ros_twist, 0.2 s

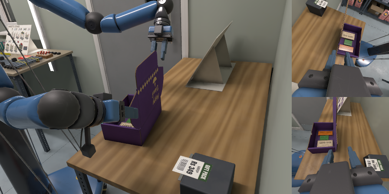R 545 -317 196, 41 72 -56, 91 -34 24, 48. L 649 23 246, -20 -58 -79, -95 30 3, 30. Base. Camera 645 -819 513, -7 88 -47, 99 2 -10

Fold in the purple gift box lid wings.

right_twist: {linear: {x: 0.000, y: 0.000, z: 0.000}, angular: {x: 0.00, y: 0.00, z: 0.00}}
right_gripper: {position: 0.048}
left_twist: {linear: {x: 0.021, y: -0.037, z: -0.016}, angular: {x: -0.18, y: -0.08, z: -0.24}}
left_gripper: {position: 0.030}
cmd_vel: {linear: {x: 0.000, y: 0.000}, angular: {z: 0.00}}
